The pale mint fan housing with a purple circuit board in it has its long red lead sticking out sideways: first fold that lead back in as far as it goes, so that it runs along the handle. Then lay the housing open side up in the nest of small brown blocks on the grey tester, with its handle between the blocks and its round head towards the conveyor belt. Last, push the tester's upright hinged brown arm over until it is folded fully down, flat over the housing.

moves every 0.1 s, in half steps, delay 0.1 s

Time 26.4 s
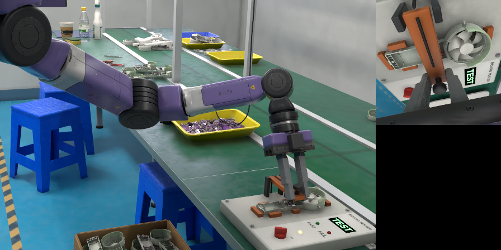C518 R570636542517587454593500536040e474592576

hold
R497488505
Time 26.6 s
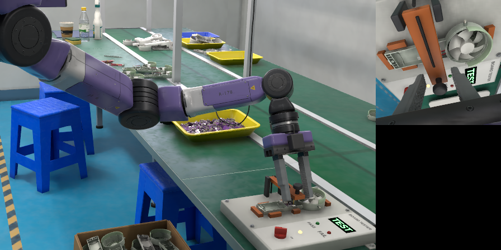C518 R570636542517587454593501536048e474592576

R494474513
R491452523e497478523
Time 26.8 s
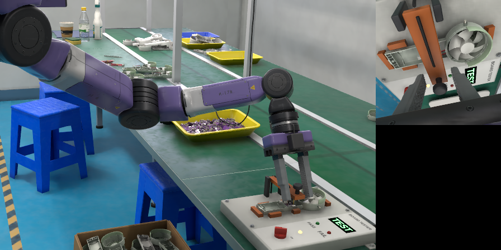C518 R570635542518587454593500537048e474591577

R486432532e496468531
R483418539
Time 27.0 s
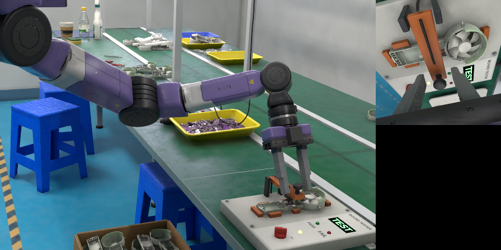C518 R569629545518587454593500537048e473588581

R481414541
R485424536
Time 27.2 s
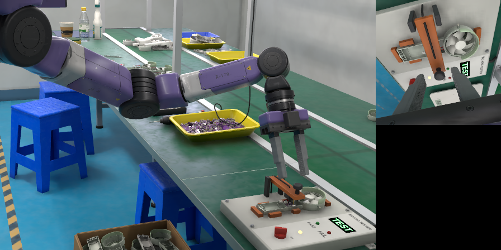C518 R567620550518587454593500537048e473584584

R489444526500502500500
R492466515
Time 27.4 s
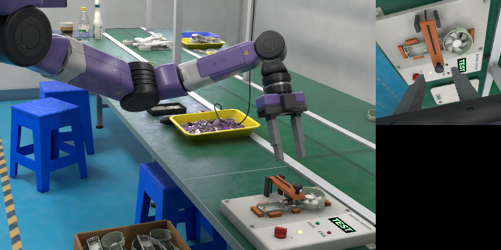C518 R565612554518587454593500537048e473581586

hold
hold
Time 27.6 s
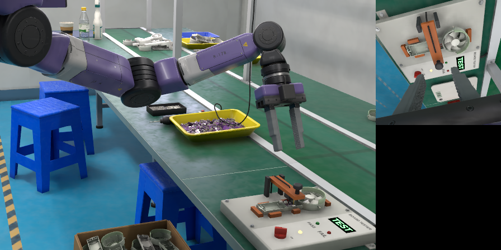C518 R565610555518587454593500536048e473580586

R500498498
hold
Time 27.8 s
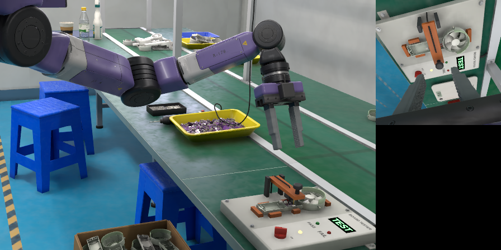C518 R565610555518587454593500536048e473580586

hold
hold
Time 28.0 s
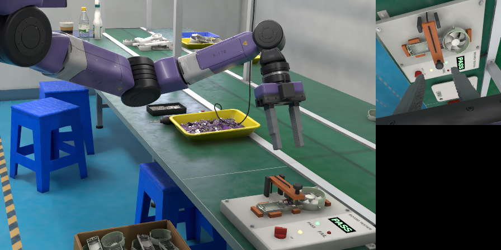C518 R565610555518587454593500536048e473580586

hold
hold
